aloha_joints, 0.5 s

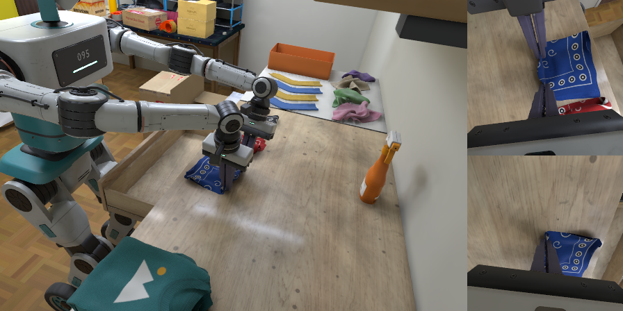R joints 93 9 -103 48 -70 76 -42, 605 -48 876, 0 20 -98, -98 19 4, 4. L joints 85 -3 -75 14 94 -89 -83, 623 48 877, -10 -33 -94, -98 18 4, 3. Torso joints 328. Base. Camera 763 -703 1466, -18 79 -58, 96 28 9
[1.482, -0.057, -1.308, 0.251, 1.646, -1.551, -1.456, 0.02, 1.617, 0.149, -1.791, 0.830, -1.226, 1.323, -0.739, 0.03, 0.328, 0.000, 0.000, 0.000]

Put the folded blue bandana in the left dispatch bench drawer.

[1.466, 0.148, -1.293, 0.681, 1.627, -1.530, -1.245, 0.00, 1.687, 0.235, -1.803, 1.036, -1.266, 1.289, -0.631, 0.02, 0.328, 0.000, 0.000, 0.000]
